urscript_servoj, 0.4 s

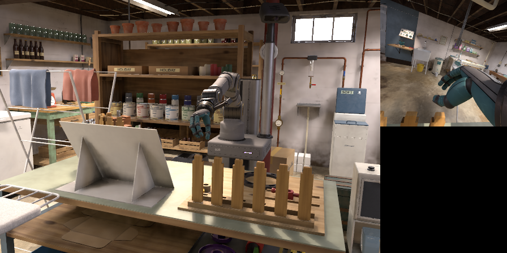R joints -10 48 -10 58 14 11 30, 765 79 257, 49 38 -79, 84 -44 31, 23, tips 13 22 104, 20 57 105, 6 57 106. Torso joints 583. Base. Camera 1741 411 461, -92 -36 -17, -36 93 1
servoj([-0.1809, 0.8334, -0.1828, 1.0182, 0.2441, 0.1864, 0.5214])
rq_move(182)
set_thumb([0.013, 0.022, 0.104])
set_index([0.020, 0.057, 0.105])
set_middle([0.006, 0.057, 0.106])
set_torso([0.583])
set_base([0.000, 0.000, 0.0000])

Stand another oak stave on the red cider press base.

servoj([-0.1459, 1.0035, 0.0964, 0.8079, 0.2007, 0.2477, 0.2901])
set_thumb([0.013, 0.021, 0.105])
set_index([0.020, 0.058, 0.105])
set_middle([0.006, 0.058, 0.106])
set_base([0.000, 0.000, -0.0002])
